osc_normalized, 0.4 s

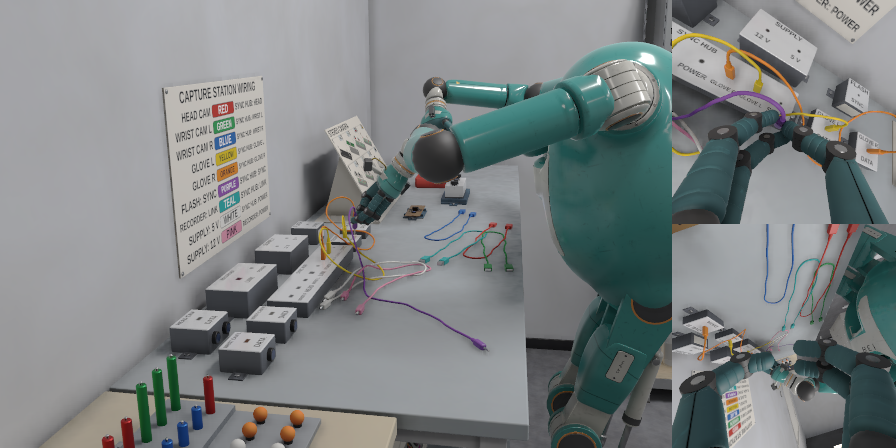R 411 -315 1002, -12 74 -67, -97 7 25, 19, tips 0 -18 129, 12 17 131, -12 17 131. L 540 58 906, 66 0 -75, 35 -89 31, 0, tips 0 6 144, 12 -13 148, -12 1 144. Base. Camera 168 1584 1275, 26 -94 -24, -96 -26 -3

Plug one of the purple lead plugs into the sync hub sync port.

[0.000, 0.000, 0.000, 0.000, 0.000, 0.000, 0.71, 0.000, 0.000, 0.000, 0.000, 0.000, 0.000, 0.000, 0.000, 0.000, 0.030, -0.002, -0.024, 0.007, -0.012, -0.019, 1.00, 0.000, 0.024, 0.018, 0.000, -0.024, 0.012, 0.000, -0.017, 0.011, 0.000, 0.000, 0.000]
